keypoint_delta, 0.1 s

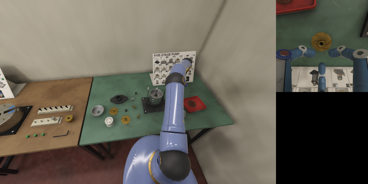R 349 683 655, 0 100 0, -93 0 38, 33, tips 0 -25 133, 22 12 133, -21 12 133. Base. Head -9 49. Camera 1617, 0 75 66, 100 0 0

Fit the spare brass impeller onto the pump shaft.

R499504500504501501496501504t500500500i500500500m500500500 B500500500
